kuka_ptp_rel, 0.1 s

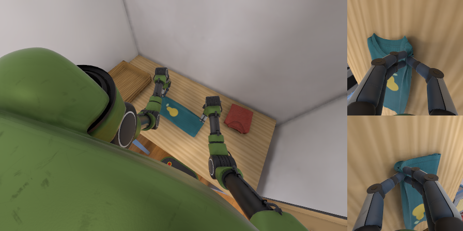R joints -32 22 75 -12 -81 -144, 515 56 51, -34 3 -94, -94 7 34, 0, tips 0 -10 145, 12 3 146, -12 3 147. L joints 24 22 76 10 -80 151, 543 436 50, -34 2 -94, 94 -7 -35, 0, tips 0 11 145, 12 -4 147, -12 -4 146. Torso joints 671. Base. Camera 87 37 857, 38 25 -89, 55 -84 0

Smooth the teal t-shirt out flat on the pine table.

R: PTP_REL {A1 0.15, A2 0.53, A3 -1.47, A4 0.00, A5 0.96, A6 0.04}
L: PTP_REL {A1 -0.23, A2 0.57, A3 -1.50, A4 -0.04, A5 0.96, A6 0.09}
